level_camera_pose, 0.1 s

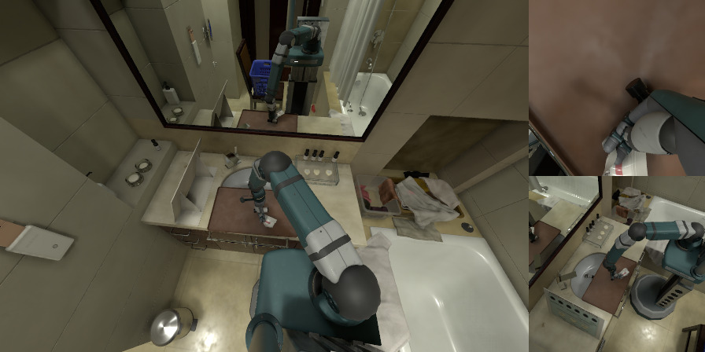R -15 941 360, 22 55 -81, -2 83 55, 0, tips 12 73 112, 20 47 120, 5 42 119. Base. Head 8 55. Camera 1755, 0 82 58, 100 0 0
R496735340522555419498583555000t500500500i500500500m500500500 B500500500 E500500

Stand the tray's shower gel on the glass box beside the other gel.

R500738339525546415499588547000t507507495i500490495m500504500
